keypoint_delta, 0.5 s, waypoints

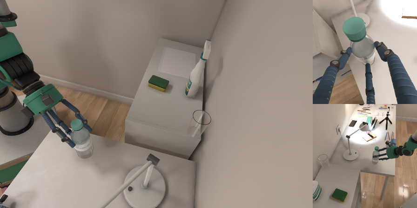R -196 588 335, 64 67 -38, -16 -37 -91, 72. Camera 619, 11 74 66, 99 -15 0

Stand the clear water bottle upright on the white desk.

R499523500500496491502502508
